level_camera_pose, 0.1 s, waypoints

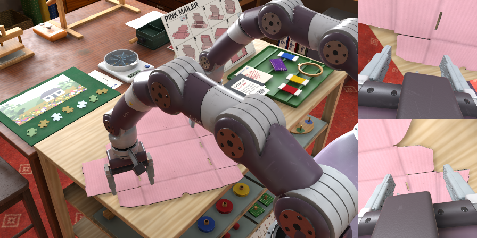R 88 835 1031, -4 100 -2, 95 4 31, 94. L -130 839 760, 6 100 0, 95 -5 31, 94. Base. Camera 1689, 0 63 78, 100 0 0
R522709508496600498595504531094 L468710440506600500595495531094 B500500500

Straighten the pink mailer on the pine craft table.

R521709509496600499595504530094 L467710441504600501595496530094 B500501499
